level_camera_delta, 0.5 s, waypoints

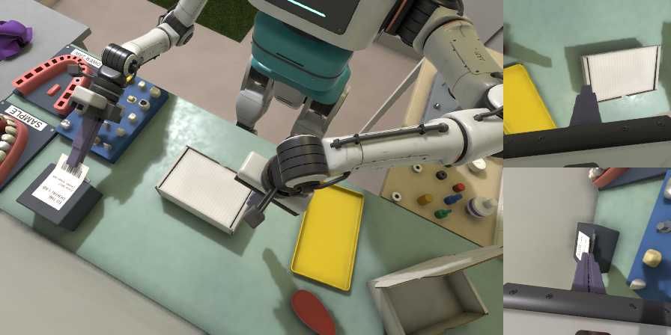R -359 628 279, -37 42 -83, 18 91 38, 0. L 59 587 180, -16 98 8, -87 -18 46, 0. Camera 1541, 8 91 40, 100 -9 0

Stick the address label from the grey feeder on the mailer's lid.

R517438532501499501502 L500500500
